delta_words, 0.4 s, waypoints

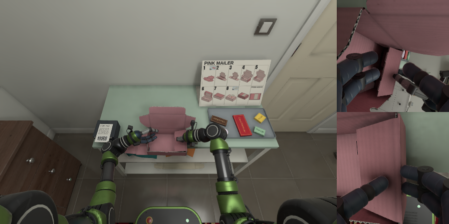R 92 821 387, -20 95 26, 98 19 3, 14, tips 0 -14 141, 12 17 144, -12 17 144. L -75 794 419, 84 36 41, 32 -93 15, 29, tips 0 21 146, 12 -27 148, -12 -24 147. Base. Head 0 54. Camera 891, 0 82 58, 100 0 0

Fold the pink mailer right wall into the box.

R right 1 down 15 tipnear 1 cw 4 tipright 13 close 4t500499502i500498501m500499501 L left 48 up 24 near 32 tipaway 1 cw 7 tipleft 12 open 16t500510500i500496499m500493500 B500500500
